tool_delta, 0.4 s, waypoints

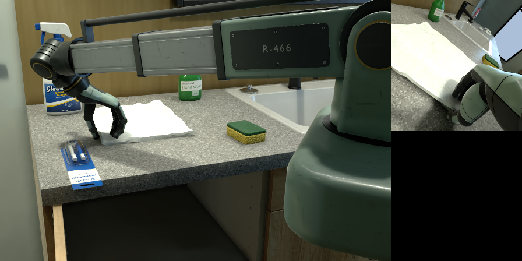R -224 395 1079, 4 100 2, 88 -4 47, 28, tips 15 25 125, 21 68 125, 4 68 125, -13 67 121. Camera 419, 1 34 94, 100 -2 0

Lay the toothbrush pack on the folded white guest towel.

R499497480500500501509t500494499i500506500m500506500r500508500
